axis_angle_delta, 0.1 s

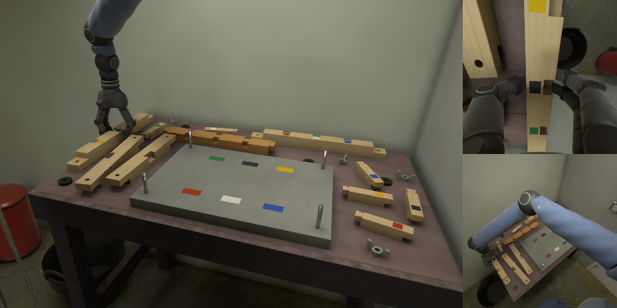R 802 114 26, -1 0 -100, 2 100 0, 39, tips 0 -31 176, 15 31 177, -15 31 177. Base. Camera -142 -558 499, 87 22 -45, 26 -97 3

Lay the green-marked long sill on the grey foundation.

position: 0.1 -0.3 3.1; rotation: -0.10 0.05 0.99 0.2; gripper: 2.4; thumb: 0.0 2.8 -1.1; index: 0.0 -2.1 -0.7; middle: 0.0 -2.2 -0.7
